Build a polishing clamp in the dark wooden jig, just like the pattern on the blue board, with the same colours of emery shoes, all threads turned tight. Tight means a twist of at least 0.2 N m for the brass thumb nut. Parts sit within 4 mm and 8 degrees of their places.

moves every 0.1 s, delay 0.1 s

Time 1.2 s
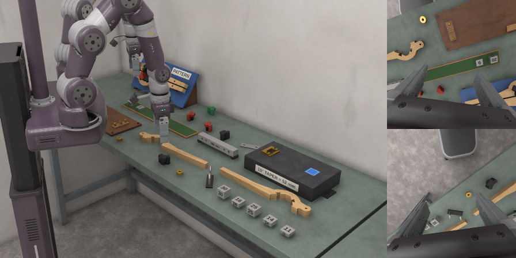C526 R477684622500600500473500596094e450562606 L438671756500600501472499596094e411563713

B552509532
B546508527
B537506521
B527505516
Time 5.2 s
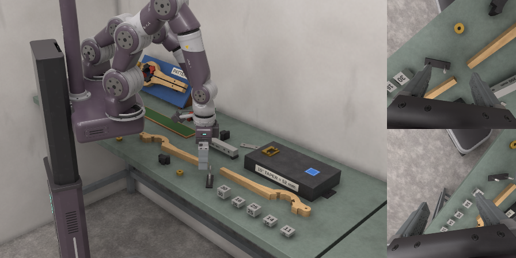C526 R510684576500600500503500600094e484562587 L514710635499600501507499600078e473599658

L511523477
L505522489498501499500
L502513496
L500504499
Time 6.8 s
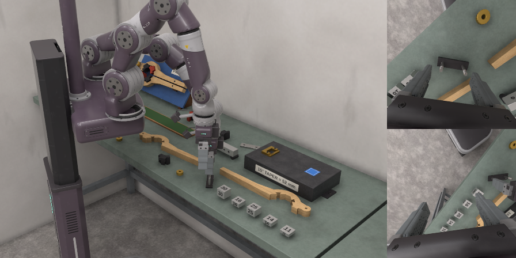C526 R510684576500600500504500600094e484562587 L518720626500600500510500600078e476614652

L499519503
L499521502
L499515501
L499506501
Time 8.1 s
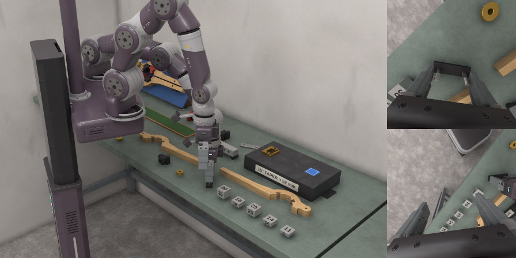C526 R510684576500600500503500600094e484562587 L518729627500600500510500600061e477622651

L499499501500500499490
L499497501500500500490
L499486501500500500490
L499472500
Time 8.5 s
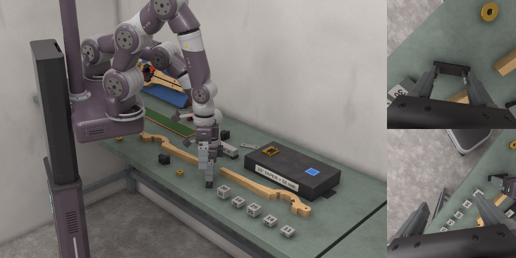C526 R510684576500600500504500600094e484562587 L518727627500600500510500600061e476620652

L497461503
L495456509500501500500
L490461524500503501500
L484472540501504501500
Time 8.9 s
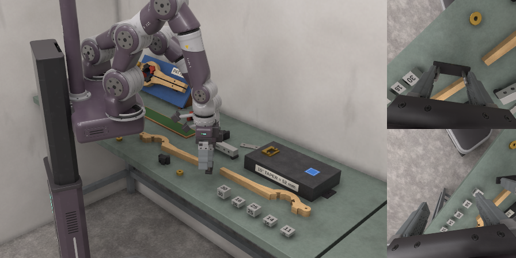C526 R510684576500600500504500600094e484562587 L517712629501600499511500599061e475608653

L479484553501504500500
L476492561500505500500
L474497564500505501500
L473499564501505501500
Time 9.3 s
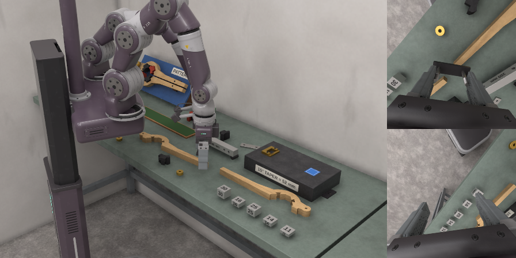C526 R510684576500600500503500600094e484562587 L507707656501600499519501598061e472591669

L473499564501506501500
L474498565501506500500
L474499565501505500500
L473499564501505501500
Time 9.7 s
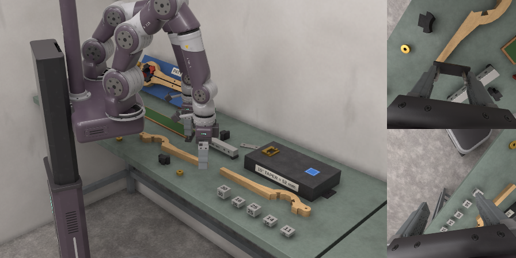C526 R510684576500600500504500600094e484562587 L498707679501600499526500597061e471586681

L472499563500506501500
L470499563500506500500
L468499561501506500500
L466499560501506500500
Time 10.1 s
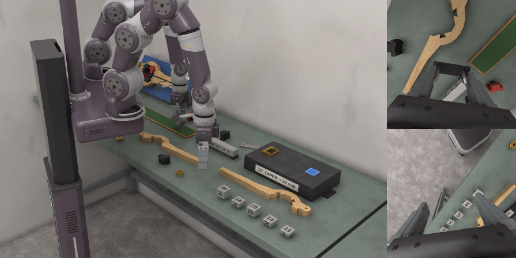C526 R510684576500600500504500600094e484562587 L487707706501600499534501594061e468583700

L463499559501506500500
Re499500500 L461499557501505500500e479498547
L458499555501506501500
L456499554500506501500
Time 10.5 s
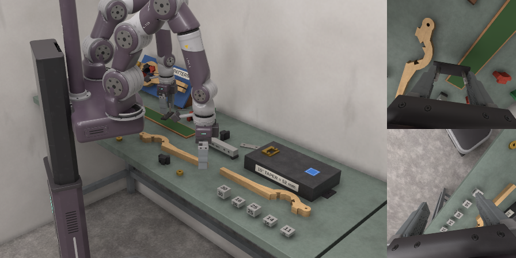C526 R510684576500600500504500600094e484562587 L472707730501600500541500591061e459582720

L454499551500506500500
L452500549501506500500
L449500547501506500500
L448499546500505500500
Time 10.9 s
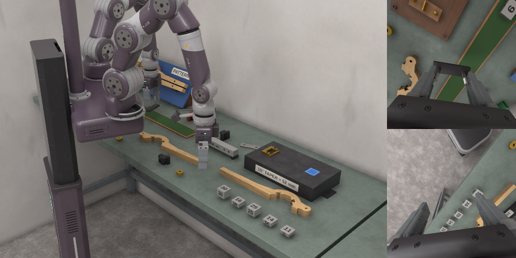C526 R510684576500600500504500600094e484562587 L452707752501600500550500587061e445582737

L446499543500505501500
L444499541501506501500
L442500538501506501500
L441499536501506500500
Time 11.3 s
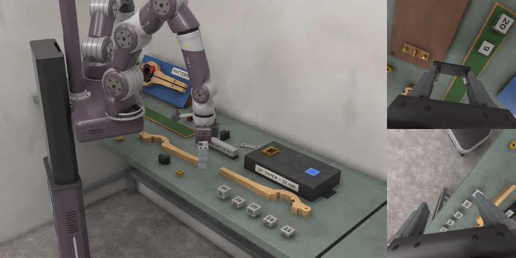C526 R510684576500600500503500600094e484562587 L430707770501600499556500583061e426583749

L440499534501506500500
L439499534501506501500
L439500533501505501500
L439500532501505501500
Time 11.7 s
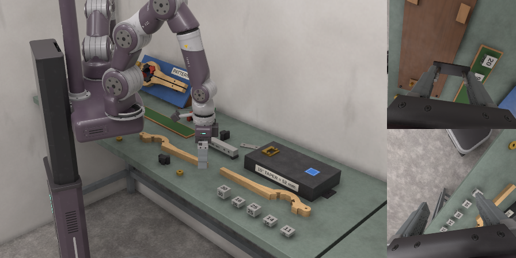C526 R510683576500600500504500600094e484562587 L405707785501600500563500577061e408586755

L439499532501506501500
L439499533500506501500
L439499533500505501500
L441500532501505501500
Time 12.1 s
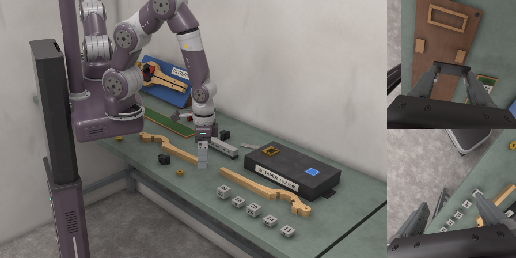C526 R510683576500600500504500600094e484562587 L379707798501600499569500572061e392593758

L449506527504505501500
L460513520506504503500
L476520511508502504500
L490524504510501505500
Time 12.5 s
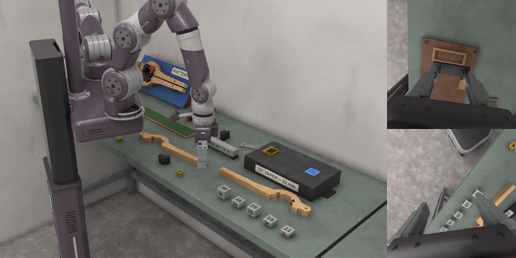C526 R510683577500600500503500600094e484562587 L359711809498600504574498568061e381605760

L499523499510500505500
L501518498508500504500
L501510498
hold
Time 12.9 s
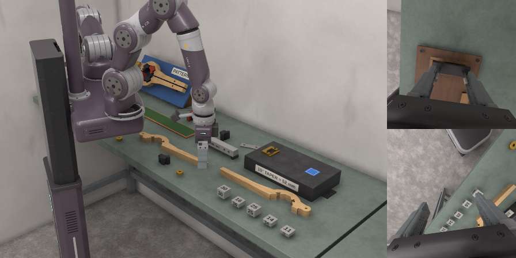C526 R510683576500600500504500600094e484562587 L359720809493598516574494567061e380609760

hold
hold
hold
L501499499501500500500
L501499498
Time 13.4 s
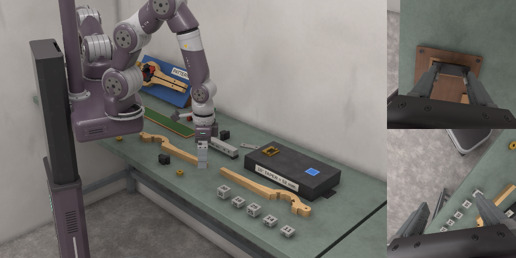C526 R510683576500600500503500600094e484562587 L358721809493598517574494567061e380610760

L500499497
L500502496
L500506497
L500507498
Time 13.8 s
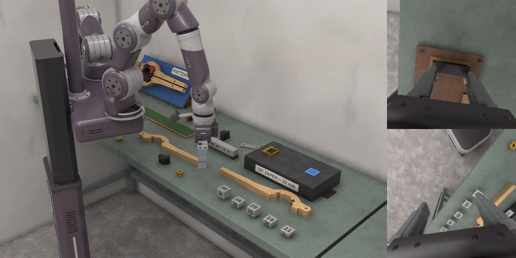C526 R510683576500600500503500600094e484562587 L359722808493598517574494567061e380610760

L500505500
L500501499
L500499496
L500500496498501499500
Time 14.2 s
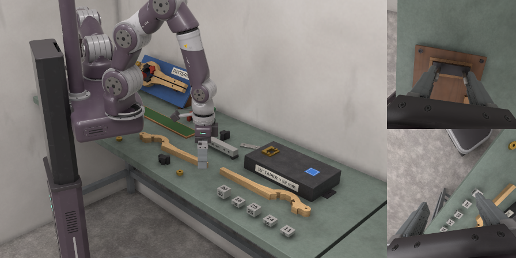C526 R510683577500600500504500600094e484562587 L358724808493598517574494567061e379612760

L500501499494501498500
L499503502491500496500
L499504503490500495500
L499503502493500497500
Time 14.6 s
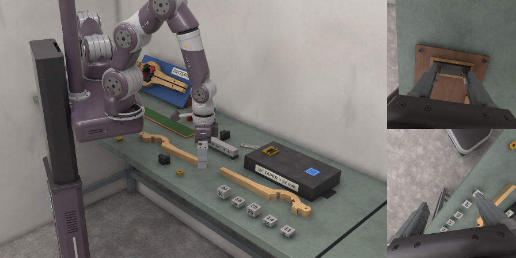C526 R510683576500600500504500600094e484562587 L358726808498600505574499567061e378618762

L500502501
L500501500500500499500
hold
hold
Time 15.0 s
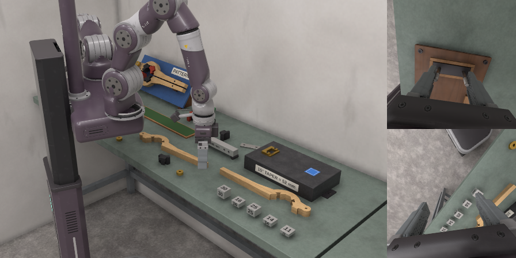C526 R510684576500600500503500600094e484562587 L358726809499600502574499567061e378620763

hold
R500499500500500500460 L501502499501500500515
R500499500500500500460
R500500499500500500460
R500500499500500500488
